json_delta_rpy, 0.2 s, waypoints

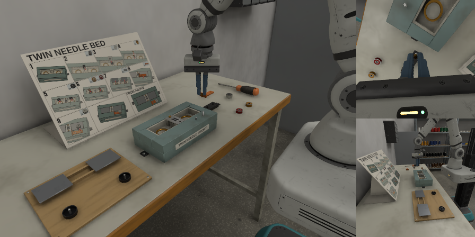R 481 16 905, 0 -1 -100, 84 54 0, 8. Base. Camera 38 640 1229, 58 -65 -49, -76 -65 -4

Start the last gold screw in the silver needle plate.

{"arm": {"position": {"x": -7.7, "y": 51.1, "z": 0.8}, "rotation": {"roll": 0.5, "pitch": -0.1, "yaw": 18.5}, "grip": 0.00}}
